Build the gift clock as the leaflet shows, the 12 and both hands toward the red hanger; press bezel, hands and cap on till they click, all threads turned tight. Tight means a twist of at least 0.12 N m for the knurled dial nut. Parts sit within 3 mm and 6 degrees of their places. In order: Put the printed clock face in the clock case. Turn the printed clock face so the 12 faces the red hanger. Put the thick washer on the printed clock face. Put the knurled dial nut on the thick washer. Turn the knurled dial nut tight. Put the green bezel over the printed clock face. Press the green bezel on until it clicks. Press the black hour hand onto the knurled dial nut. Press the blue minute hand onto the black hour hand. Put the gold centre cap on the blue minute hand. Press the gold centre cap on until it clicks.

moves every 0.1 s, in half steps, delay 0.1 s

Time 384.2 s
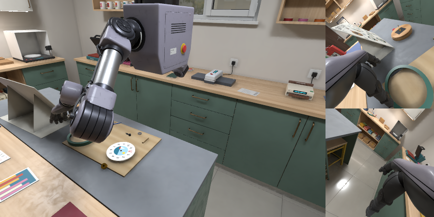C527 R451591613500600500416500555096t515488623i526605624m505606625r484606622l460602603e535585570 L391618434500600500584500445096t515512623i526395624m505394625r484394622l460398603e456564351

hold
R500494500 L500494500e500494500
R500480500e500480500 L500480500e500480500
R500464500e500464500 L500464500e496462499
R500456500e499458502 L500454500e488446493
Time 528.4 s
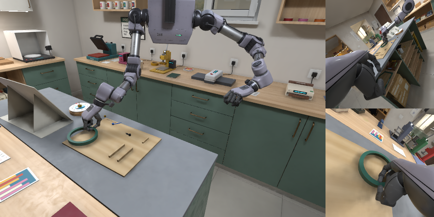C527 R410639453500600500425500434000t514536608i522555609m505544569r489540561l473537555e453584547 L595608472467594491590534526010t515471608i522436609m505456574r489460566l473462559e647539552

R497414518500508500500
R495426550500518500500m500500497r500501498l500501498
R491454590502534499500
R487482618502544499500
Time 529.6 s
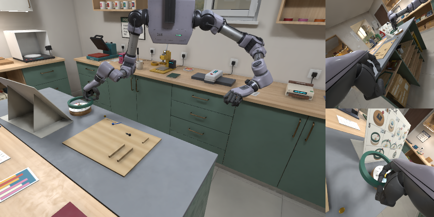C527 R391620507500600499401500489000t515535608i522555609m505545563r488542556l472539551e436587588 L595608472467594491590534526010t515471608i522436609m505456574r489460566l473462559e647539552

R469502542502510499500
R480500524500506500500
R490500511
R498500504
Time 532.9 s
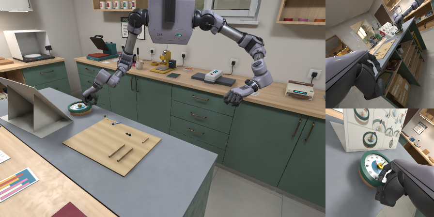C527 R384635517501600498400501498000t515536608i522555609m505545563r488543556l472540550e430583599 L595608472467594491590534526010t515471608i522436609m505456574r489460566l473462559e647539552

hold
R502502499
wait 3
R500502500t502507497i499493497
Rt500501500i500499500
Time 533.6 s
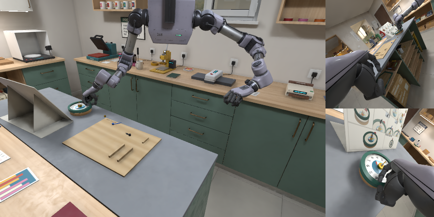C527 R384635517501600499400501498000t515536608i522555609m505545563r488543556l472540550e430584598 L595608472467594491590534526010t515471608i522436609m505456574r489460566l473462559e647539552

Rt500499500i500501500
hold
Rt500499499i500500499
Rt500499499i500501499
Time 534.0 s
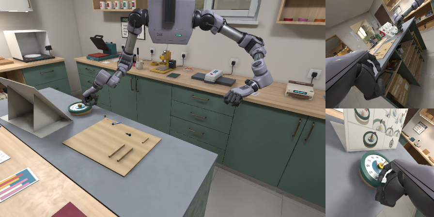C527 R384635517501600498400501498002t514534608i522557610m505545563r488543556l472540550e430584598 L595608472467594491590534526010t515471608i522436609m505456574r489460566l473462559e647539552

Rt500495500i500505499m500500501
Rt501494500i501508499m500499505r500498504l500499504
Rt501496501i501506500m500498507r500497506l500499505
Rm500499507r500497507l500499505
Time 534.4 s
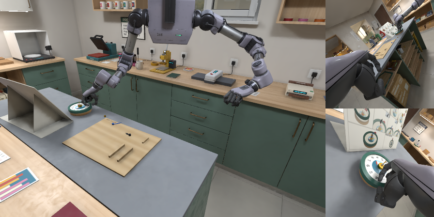C527 R384635517501600498400501498007t515530608i522562609m505544564r488543557l472540551e430584598 L595608472467594491590534526010t515471608i522436609m505456574r489460566l473462559e647539552

R500494500i500500501m500500506r500499506l500499504
R501484502r500500504l500499504
R500474500m500501503l500499503
R500468500r500500501l500499502
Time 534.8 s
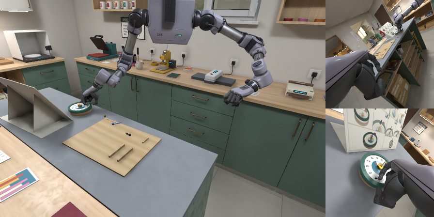C527 R384634517501600498400501498010t515529608i522565609m505543572r489540564l473539557e430583599 L595608472467594491590534526010t515471608i522436609m505456574r489460566l473462559e647539552

R500468500m500500501
R500474500
R500486500
R499494498
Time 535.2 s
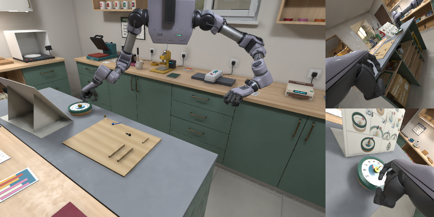C527 R384627517501600498400501498010t515529608i522564610m505544574r489540566l473538559e427582599 L595608472467594491590534526010t515471608i522436609m505456574r489460566l473462559e647539552

hold
hold
hold
R492500502t500496500i500503500
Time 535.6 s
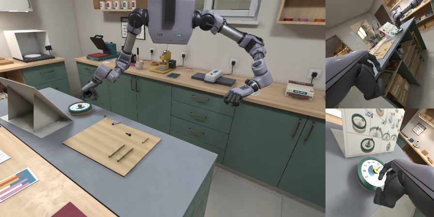C527 R384626517501600498400501498010t515529608i522564610m505543574r489540566l473538559e427582599 L595608472467594491590534526010t515471608i522436609m505456574r489460566l473462559e647539552

R483498503t500493500i501507500
R476498503t500490501i501510500
R472498500t500489502i501511501
R471498501t500488505i501511505
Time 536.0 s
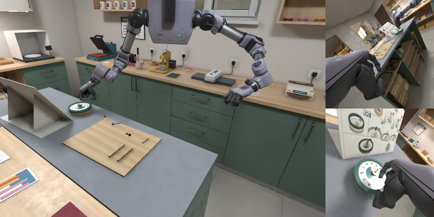C527 R381626518501600498400501498019t515523609i523571610m505543574r489540566l473538559e423580600 L595608472467594491590534526010t515471608i522436609m505456574r489460566l473462559e647539552

R469498503501502502500t500488509i501511510
R472498503t500489512i501511513
R471498501t500489511i500507510
R469498503t500491506i500507505
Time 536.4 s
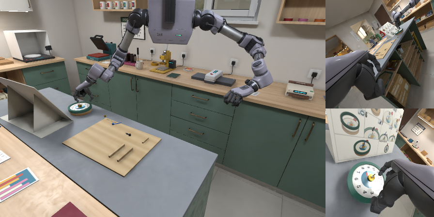C527 R375626518501600499400501498042t515508618i524586620m505543574r489540566l473538559e417577600 L595608472467594491590534526010t515471608i522436609m505456574r489460566l473462559e647539552

R471500501503498501500t500489502i501510502
R478508502t500490500i501511501
R487516501t500489499i501512499
R496516500
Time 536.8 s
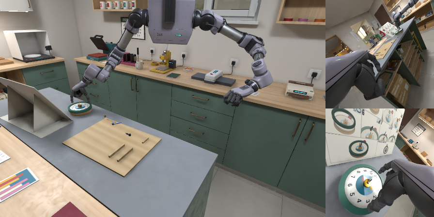C527 R368627519500600500400500498064t515493624i525600626m505543574r489540566l473538559e412574600 L595608472467594491590534526010t515471608i522436609m505456574r489460566l473462559e647539552

R498516501
R500514500i500501500
R501514502
R502516503
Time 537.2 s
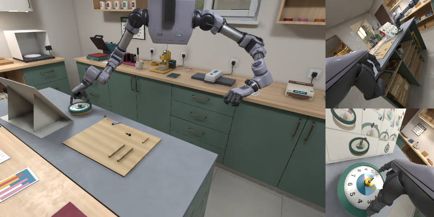C527 R368630519500600500400500498071t515488623i526605624m505543574r489540566l473538559e413575599 L595608472467594491590534526010t515471608i522436609m505456574r489460566l473462559e647539552

R503516505
R504520507
R505524509
hold
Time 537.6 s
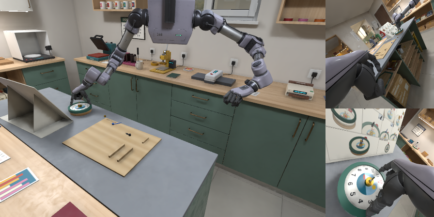C527 R367631519499600499400499497073t515487623i526606624m505543574r489540566l473538559e414575600 L594608472467594491590534526010t515471608i522436609m505456574r489460566l473462559e647539552

R507522508i500498501
R507522508502502499500t501502501
hold
hold
R505506504t501503501i500497501
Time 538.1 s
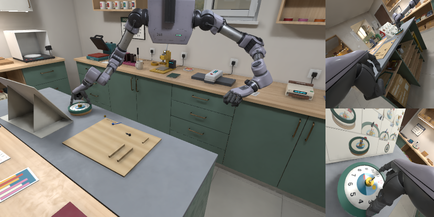C527 R367631519499600499400499498073t514487623i526606624m505543574r489540566l473538559e415576600 L594608472467594491590534526010t515471608i522436609m505456574r489460566l473462559e647539552

R503490501t501506502i500494502
R499476498t500508501i499491501
R501462497500498500500t500510501i499489501
R508456493500492500500t500511500i499490500
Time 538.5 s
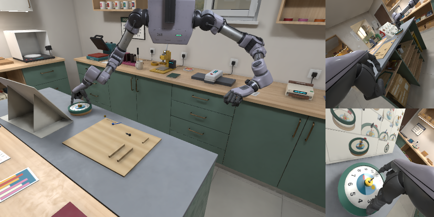C527 R368629519500600500400500498064t515492624i525600626m505543574r489540566l473538559e413574600 L595608472467594491590534526010t515471608i522436609m505456574r489460566l473462559e648539552

R520460486500484500500t500510496i499490496
R541474468501464502500t500511491i499489491
R560488452501446502500t500510487i499490487
R574496441498436501500t500510487i499491487
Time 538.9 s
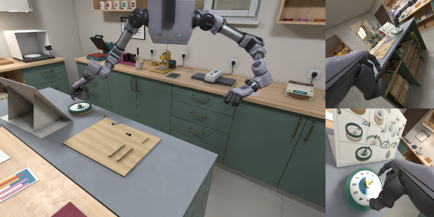C527 R372621515499600500401499483043t515507621i524585622m505543574r489540566l473538559e411573601 L595608472467594491590534526010t515471608i522436609m505456574r489460566l473462559e648539552

R578500439498432501500t500510492i499491492
R581502437498428501500t500511496i499490497
R581500437497428502500t500510499i499490500
R582500434497428502500t500505500i500495500
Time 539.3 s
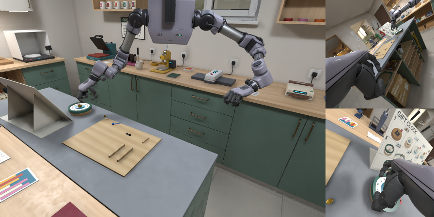C527 R387620503498600499418498442026t515518609i523575610m505543574r489540566l473538559e422580599 L595608472467594491590534526010t515471608i522436609m505456574r489460566l473462559e648539552

R582500434496428500500t500502500i500496500
R581500437497428499500
R581500437497428499500
R580500435496428498500t500502500
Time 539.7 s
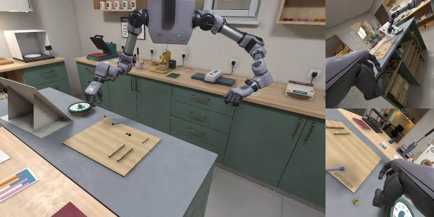C527 R407620487498600497467496406015t516525609i523566610m505543574r489540566l473538559e432586591 L595608472467594491590534526010t515471608i522436609m505456574r489460566l473462559e647539552

R578500436496428498500t500502499i499495498
R579500438496428498500t501512495i499487493m500500497r500500498l500500498
R582502434498428497500t500500499i500501500m500501500r500500501l500500501
R580502435498430497500t500499501m500500501r500500501l500500501
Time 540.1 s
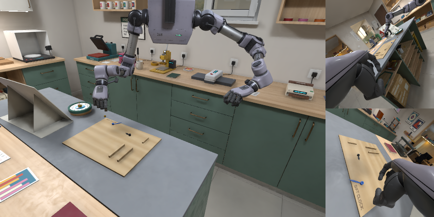C527 R425620473500600494522494403009t516528608i522561608m505543574r489540565l473538559e438588576 L595608472467594491590534526010t515471608i522436609m505456574r489460566l473462559e647539552

R580500435498428497500i501508504m500500502
R580500435498428497500
R582500434500426496500
R580508435500428496500
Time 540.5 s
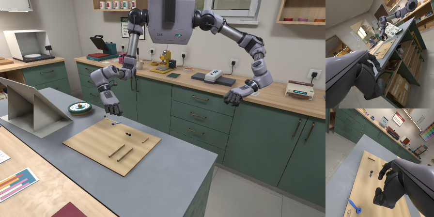C527 R440621460505600494564492423012t516528608i523565610m505544575r489540566l473538560e444585553 L595608472467594491590534526010t515471608i522436609m505456574r489460566l473462559e647539552

R575518438498434497500
R551540457499458498500
R526558477500482500500
R514556489
